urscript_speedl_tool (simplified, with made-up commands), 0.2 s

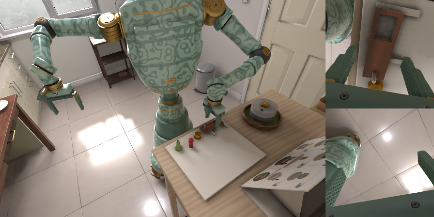R -495 484 604, 0 100 0, -99 0 -13, 110. L 185 670 640, 0 100 1, 46 1 -89, 68. Base. Camera 738, -7 66 75, 99 11 0

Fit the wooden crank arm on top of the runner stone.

right: speedl(in_tool([0.000, 0.000, 0.000, 0.00, 0.00, 0.00]), a=5)
right: rq_move(0)
left: speedl(in_tool([0.002, 0.002, 0.018, 0.00, 0.00, 0.00]), a=5)
left: rq_move(97)
set_base([0.000, 0.000, 0.00])
